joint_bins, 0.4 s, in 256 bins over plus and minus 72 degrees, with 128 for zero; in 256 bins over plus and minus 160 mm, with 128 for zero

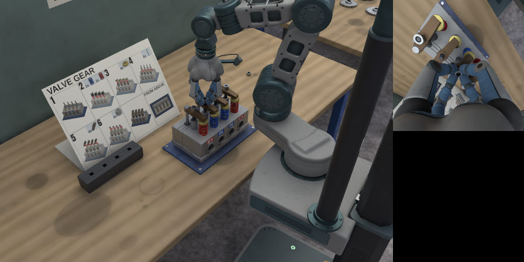R joints 19 -36 -22 135 0 66 -65, 421 6 193, 1 0 -100, 14 99 0, 14, tips 0 -16 157, 16 0 157, 0 17 157, -16 0 157. Torso joints 587. Base. Camera -172 883 996, 43 -61 -67, -82 -58 -1

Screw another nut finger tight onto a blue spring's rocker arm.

115 151 124 131 127 129 207 0 128 128 128 128 128 128 128 128 128 128 128 128 128 128 128 128
